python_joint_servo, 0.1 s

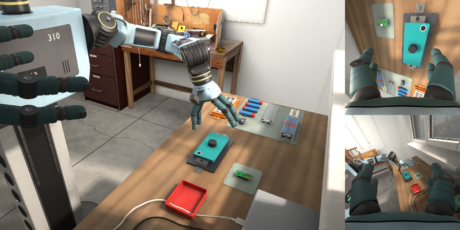R joints 38 52 -2 105 130 -76 65, 454 -185 430, 14 98 -11, 94 -17 -28, 112, tips 19 -66 131, 19 66 131, -19 66 131, -19 -66 131. L joints 40 70 -43 122 59 -84 50, 475 300 122, 36 4 -93, -93 -8 -37, 112, tips 19 66 131, 19 -66 131, -19 -66 131, -19 66 131. Torso joints 662. Base. Camera 740 -343 531, -48 73 -49, 83 55 1
right.servo_j([0.663, 0.899, -0.038, 1.835, 2.263, -1.329, 1.137])
right.gripper.move(0.112)
right.move_thumb(0.019, -0.066, 0.131)
right.move_index(0.019, 0.066, 0.131)
right.move_middle(-0.019, 0.066, 0.131)
right.move_ring(-0.019, -0.066, 0.131)
left.servo_j([0.694, 1.213, -0.746, 2.135, 1.038, -1.460, 0.870])
left.gripper.move(0.112)
left.move_thumb(0.019, 0.066, 0.131)
left.move_index(0.019, -0.066, 0.131)
left.move_middle(-0.019, -0.066, 0.131)
left.move_ring(-0.019, 0.066, 0.131)
torso.move(0.662)
base.move(0.000, 0.000, 0.000)

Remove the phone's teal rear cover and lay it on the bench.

left.servo_j([0.713, 1.217, -0.784, 2.126, 1.030, -1.463, 0.847])
